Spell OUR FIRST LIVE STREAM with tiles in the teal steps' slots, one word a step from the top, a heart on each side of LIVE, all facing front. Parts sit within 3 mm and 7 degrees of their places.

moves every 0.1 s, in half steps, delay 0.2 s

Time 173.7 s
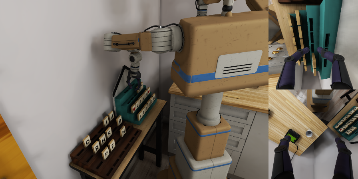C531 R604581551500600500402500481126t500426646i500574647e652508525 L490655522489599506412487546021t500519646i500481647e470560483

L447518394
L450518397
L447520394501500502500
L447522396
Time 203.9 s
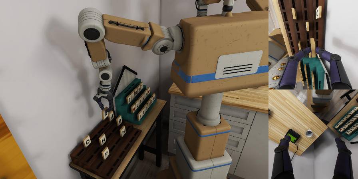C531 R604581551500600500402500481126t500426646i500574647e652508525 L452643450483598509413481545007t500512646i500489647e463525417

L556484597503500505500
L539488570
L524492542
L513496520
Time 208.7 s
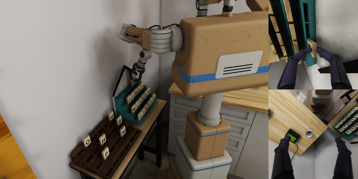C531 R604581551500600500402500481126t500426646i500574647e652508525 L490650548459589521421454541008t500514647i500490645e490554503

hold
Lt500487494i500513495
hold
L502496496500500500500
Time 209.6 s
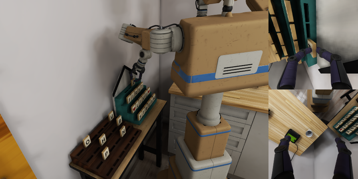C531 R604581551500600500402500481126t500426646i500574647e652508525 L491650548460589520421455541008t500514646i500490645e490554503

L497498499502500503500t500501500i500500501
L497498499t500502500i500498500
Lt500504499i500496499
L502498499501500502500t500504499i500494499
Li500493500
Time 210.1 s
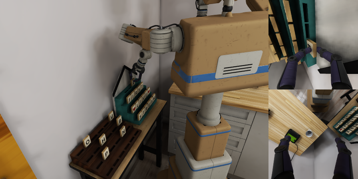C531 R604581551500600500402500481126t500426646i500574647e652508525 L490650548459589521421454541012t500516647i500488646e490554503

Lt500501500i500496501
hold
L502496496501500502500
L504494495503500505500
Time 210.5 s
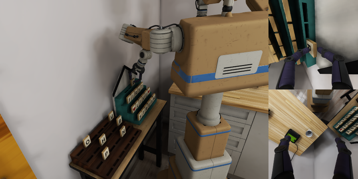C531 R604581551500600500402500481126t500426646i500574647e652508525 L490650548458588521422453541022t500520646i500482646e490555503

L507494496503500508500
L507492496503500508500
L507484496505500508500
L507472493505500508500
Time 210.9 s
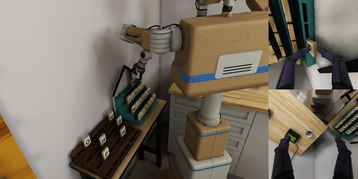C531 R604581551500600500402500481126t500426646i500574647e652508525 L490650548456587522423451540022t500520646i500481646e492555504

L505468482
L498474466500500500500e488472496
L489484445497500495500e473468486
L482492431495500492500
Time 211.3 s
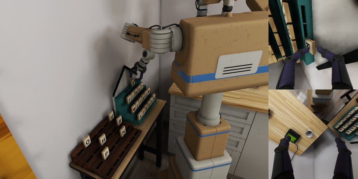C531 R604581551500600500402500481126t500426646i500574647e652508525 L491646547452584525426446539022t500520646i500481646e493553505

L474498417494498490500
L467506410493498488500
L460512402491500486500
L456518396489500483500
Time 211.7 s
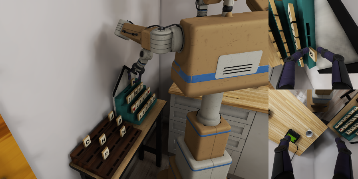C531 R604581551500600500402500481126t500426646i500574647e652508525 L488644533456587523423451540022t500520646i500481646e484548499

L451524396489500483500
L448530398491500482500e416526371
L445532405491500482500e431532359
L439536411491500482500e450526361
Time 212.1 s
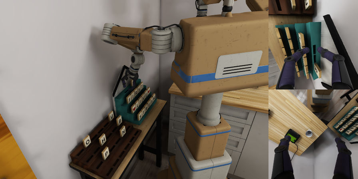C531 R604581551500600500402500481126t500426646i500574647e652508525 L479648513466592517418462543022t500520646i500481646e467550481

L437540422492500484500
L438542435492500484500
L440544446493500485500
L445542457495500489500
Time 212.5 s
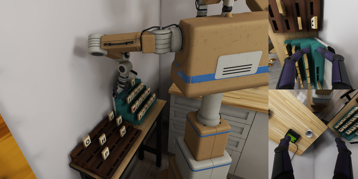C531 R604581551500600500402500481126t500426646i500574647e652508525 L467657495478597511414475545022t500520646i500481646e456555454

L451538467496500493500
L459532476497500495500
L475520487
L490508492
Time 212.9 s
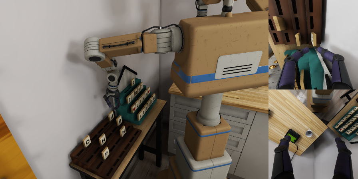C531 R604581551500600500402500481126t500426646i500574647e652508525 L455666485486599507412485545022t500520646i500481646e455556444

hold
hold
hold
L503498498
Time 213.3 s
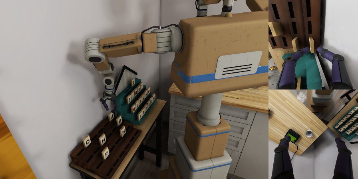C531 R604581551500600500402500481126t500426646i500574647e652508525 L452670484487599506412486545022t500520646i500481646e455557444

L503508498
L503516498
L503522501
L503524501t500495500i500504500
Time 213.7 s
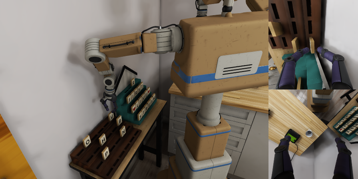C531 R604581551500600500402500481126t500426646i500574647e652508525 L452671483487599506412486545022t500520646i500481646e455557445

L503518498
L502508496t500495500i500504500
Lt500495500i500504500
Lt500495500i500504500
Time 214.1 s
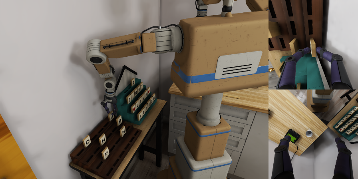C531 R604581551500600500402500481126t500426646i500574647e652508525 L452676484487599506412486545014t500515646i500484646e456560448

Lt500495500i500504500
Lt500498499i500504499
L502488499t500494497i500510496
L502474499t500490495i500516493
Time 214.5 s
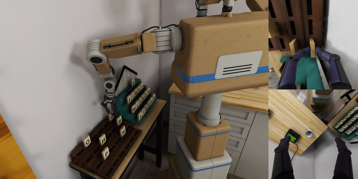C531 R604581551500600500402500481126t500426646i500574647e652508525 L452676484487599506412486545009t500511647i500486647e456560448

L503456498t500490495i500516493
L504440500t500489495i500517493
L509428504
L516422511t500490496
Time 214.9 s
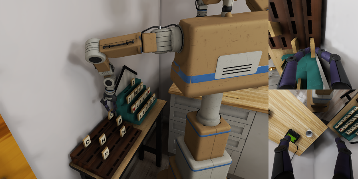C531 R604581551500600500402500481126t500426646i500574647e652508525 L452670483487599506412486545007t500511646i500487646e455558445

L528422518501500502500
L535422525502500503500
L542424533501500506500
L546434540501500506500
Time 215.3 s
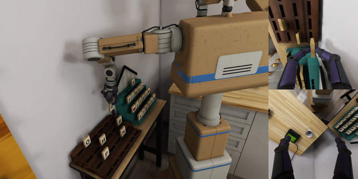C531 R604581551500600500402500481126t500426646i500574647e652508525 L456655487487599508412485545007t500511646i500487646e455554439

L554442551503500508500
L559454560503500508500
L564468568503500508500
L566480572504500507500e526482613
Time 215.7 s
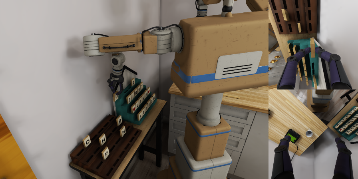C531 R604581551500600500402500481126t500426646i500574647e652508525 L465642496482598510413479545007t500511646i500487646e455552445

L566488579504500507500e541474621
L561496578504500507500e552474621
L557504575503500508500e559480609
L550508572504500507500e561492594
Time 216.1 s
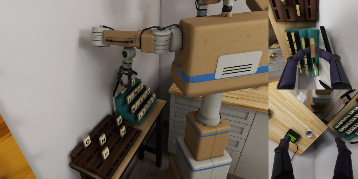C531 R604581551500600500402500481126t500426646i500574647e652508525 L477639512477596512414474544007t500511646i500487646e460548467

L542514570503500505500
L533516564503500505500
L520516554
L512516542
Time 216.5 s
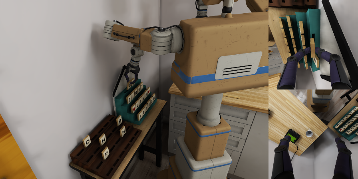C531 R604581551500600500402500481126t500426646i500574647e652508525 L486642527472595514415469544007t500511646i500487646e471546487

L508510524503500501500
hold
L503498498
hold
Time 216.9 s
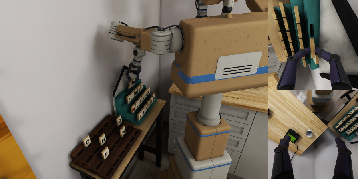C531 R604581551500600500402500481126t500426646i500574647e651508525 L487645535471595514416468543007t500511646i500487646e477549493

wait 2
L502498499
L498500501498500501500
L498504501
L500506500
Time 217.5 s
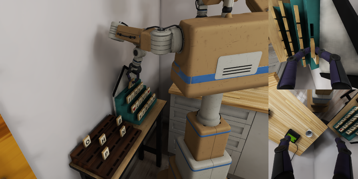C531 R604581551500600500402500481126t500426646i500574647e652508525 L487646535471595515416467543007t500511646i500487646e477549493

L502506496
L504504495
L502504496501500502500
L500502500503500508500
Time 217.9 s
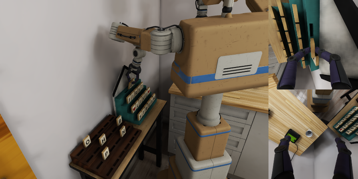C531 R604581551500600500402500481126t500426646i500574647e652508525 L487647536471595514416468543007t500511646i500487646e478550494

L496502500506500513500
L494504501507500515500
L494506501507500512500
L492506503507500512500
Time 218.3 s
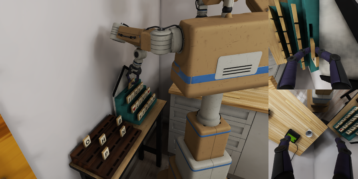C531 R604581551500600500402500481126t500426646i500574647e652508525 L486648536467593516417463543007t500511646i500488646e479551495

L492508503507500512500
hold
Li500514494
L502496499500500500500
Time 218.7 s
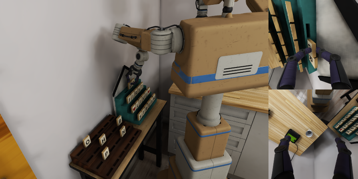C531 R604581551500600500402500481126t500426646i500574647e651508525 L485650537459589520421455541007t500513647i500489645e482553497

hold
hold
Lt500487494i500513495
L501496497
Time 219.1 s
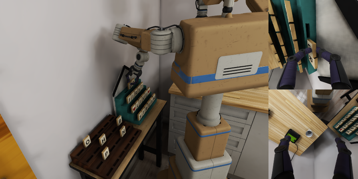C531 R604581551500600500402500481126t500426646i500574647e651508525 L485650537459589520421454541007t500513647i500489645e482553497

hold
Lt500491496i500509497
L499496498500500500500t500498499i500502499
Lt500502500i500499500
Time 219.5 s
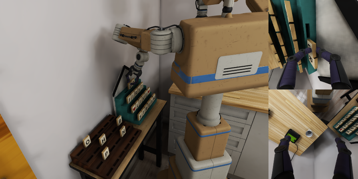C531 R604581551500600500402500481126t500426646i500574647e651508525 L485650537459589520421454541007t500513647i500489645e482553497

L502496499502500503500t500504500i500497500
L503494498503500508500t500507500i500494501
L505492497504500510500t500506499i500492501
L508488495505500508500t500503499i500495501
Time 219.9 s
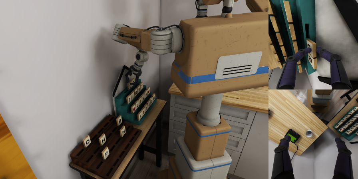C531 R604581551500600500402500481126t500426646i500574647e651508525 L484650537459589520421454541012t500516647i500487645e482553497

L510478494504500507500t500500499i500498501
L508470490504500507500t500499500e515478512
Re496502500 L501472476502500503500t500499500e506472506
L495480458498500501500e489480493
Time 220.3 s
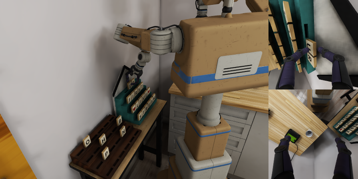C531 R604581551500600500402500481126t500426646i500574647e652508525 L485648536454586523424449539024t500521646i500481646e484553499

L484490441496500498500e469490477
L476496432497500495500e457492466
L465504422496500493500
L458506415496498493500
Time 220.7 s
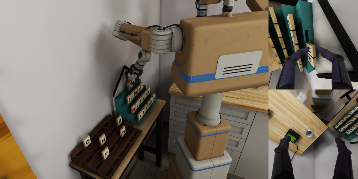C531 R604581551500600500402500481126t500426646i500574647e652508525 L484644529453585523424448540022t500520646i500481646e482548497

L455510410496500493500
L452514405496500490500
L449516404495500489500e422528360
L445518402494500487500e431536331
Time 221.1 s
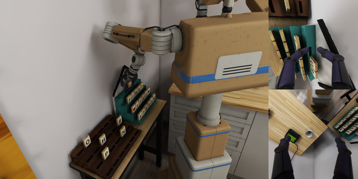C531 R604581551500600500402500481126t500426646i500574647e652508525 L476646513458588521422453541022t500520646i500481646e469549484

L440520401494500490500e450532323
L440520401494500490500
L437520400494500490500
L439520403495500489500
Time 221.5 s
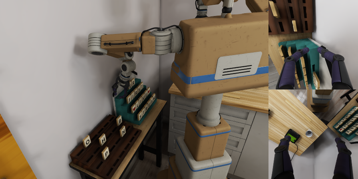C531 R604581551500600500402500481126t500426646i500574647e652508524 L465650493465592517418461542022t500520646i500481646e456554452

L439522403495500489500
L438524402494502487500
L438524405494502487500e525494420
L439524406495500489500e523496438
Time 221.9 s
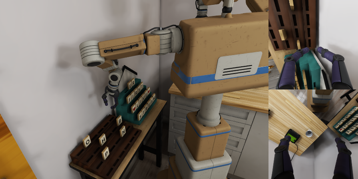C531 R604581551500600500402500481126t500426646i500574647e652508525 L452656473472595513415469543022t500520646i500481646e457554422

L441524407496500490500e519496455
L445524412496500490500e512496474
L444522415496500493500e508502486
L449520423496500493500e502500499
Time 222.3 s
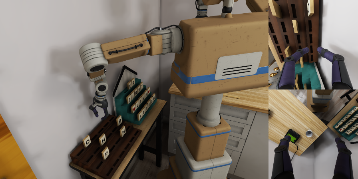C531 R604581551500600500402500481126t500426646i500574647e652508525 L440661454481598510413478545022t500520646i500481646e462553409

L455518429497500495500e497504507
L461516437498500497500
L469512451499500498500
L478508464499500498500
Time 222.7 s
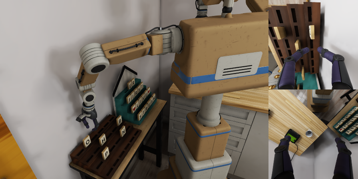C531 R604581551500600500402500481126t500426646i500574647e652508525 L429667437486599507412485545022t500520646i500481646e463553407

L489504479
L500500493
L504498500
hold
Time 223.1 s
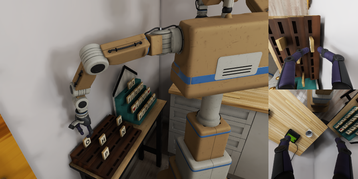C531 R604581551500600500402500481126t500426646i500574647e652508525 L424669429488599507412486545022t500520646i500481646e462554409

hold
hold
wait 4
L504506500
L501514497e490506525
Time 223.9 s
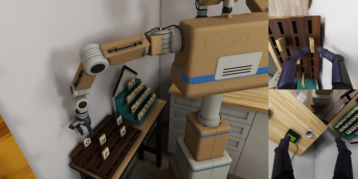C531 R604581551500600500402500481126t500426646i500574647e652508525 L424669430488599506412486545022t500520646i500481646e462554409

L496516498499500503500e477492554
L501520497498500501500e475494570
L510522501t500495500i500505500
L506512501
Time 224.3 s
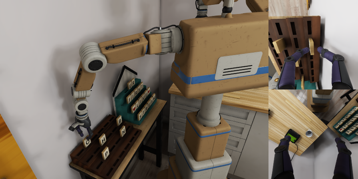C531 R604581551500600500402500481126t500426646i500574647e652508525 L423673429487599506412486545022t500520646i500481646e460554414

L503504498t500495500i500505500
Lt500495500i500505500
Lt500495500i500505500
Lt500497500i500502500
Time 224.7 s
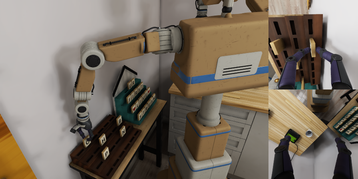C531 R604581551500600500402500481126t500426646i500574647e652508525 L424676430488599506412486545012t500514646i500486647e457555422

L502492499t500496498i500506497
L503482498t500493496i500512494e499490494
L503468498502500499500t500490495i500517492e503478482
Re494500499 L503450498i500515493e508466467
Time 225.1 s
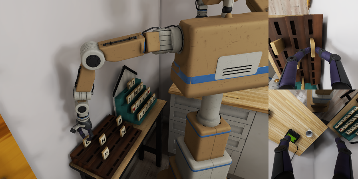C531 R604581551500600500402500481126t500426646i500574647e652508525 L424676430488599506412486545009t500512647i500487647e457555422

L507440503t500490496i500515494
L516436514
L525440529501500502500
L534444543
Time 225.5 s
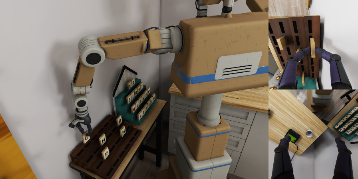C531 R604581551500600500402500481126t500426646i500574647e652508525 L425666430488599506412486545007t500511646i500488646e459548415

L545448552501500502500
L553452561501500502500
L559454572502500503500
L563458578503500505500
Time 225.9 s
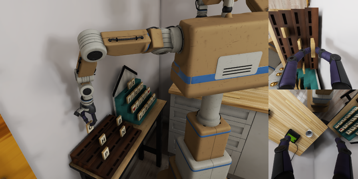C531 R604581551501600500402500481126t500426646i500574647e652508525 L432655440486599507412484545007t500511646i500488646e463541409

L568462585503500505500
L569466587502500503500
L569470591502500503500
L571474595503500505500
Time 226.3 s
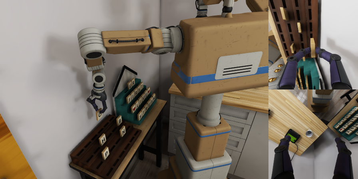C531 R604581551500600500402500481126t500426646i500574647e652508525 L444647456482598509413480545007t500511646i500488646e462540410

L571478595504500507500
L570480593503500505500
L568484590503500505500
L558488577503500505500
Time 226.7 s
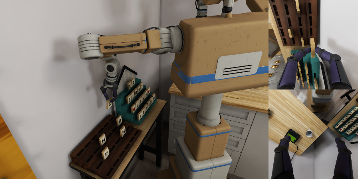C531 R604581551500600500402500481126t500426646i500574647e652508525 L457642476478597511414476544007t500511646i500488646e457546422

L548492565
L547494563502500503500e506514600
L552496571500500504500e513494619
L550494584503500508500e526480632
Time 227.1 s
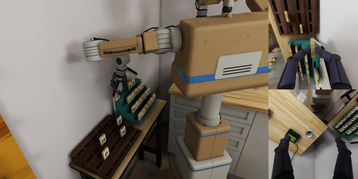C531 R604581551500600500402500481126t500426646i500574647e652508525 L468641492476596513414473544007t500511646i500488646e455556442

L553498587501500506500e536474629
L546502580502500503500e545474606
L539508573502500503500e543478591
L529512562502500503500e544484574
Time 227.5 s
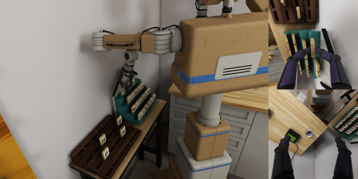C531 R604581551500600500402500481126t500426646i500574647e652508525 L477641509473595514415469544007t500511646i500488646e460554466

L518514550e535492551
L508514542
L502510522
L503502505
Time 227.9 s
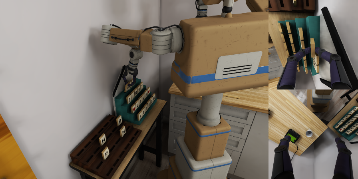C531 R604581551500600500402500481126t500426646i500574647e652508525 L482644522471595514416468543007t500511646i500488646e468550482

L503498498
hold
hold
hold
